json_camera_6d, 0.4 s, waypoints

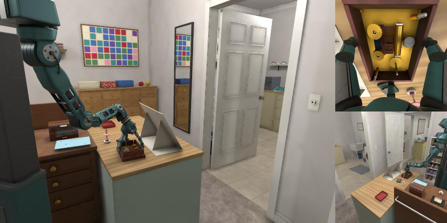R -242 218 1241, -1 97 22, -100 -3 9, 148, tips 0 -86 152, 73 42 152, -73 42 152. Base. Camera 545, 1 -97 -23
{"arm": {"position": [-0.242, 0.218, 1.241], "rotation": [-0.093, 0.221, -0.971, -0.996, -0.030, 0.088], "gripper": 0.148, "thumb": [0.000, -0.086, 0.152], "index": [0.073, 0.042, 0.152], "middle": [-0.073, 0.042, 0.152]}, "base": [0.000, 0.000, 0.000]}

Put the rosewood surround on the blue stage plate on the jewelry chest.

{"arm": {"position": [-0.243, 0.218, 1.241], "rotation": [-0.093, 0.221, -0.971, -0.996, -0.030, 0.088], "gripper": 0.142, "thumb": [0.000, -0.082, 0.152], "index": [0.070, 0.041, 0.152], "middle": [-0.065, 0.038, 0.152]}, "base": [0.000, 0.000, 0.000]}
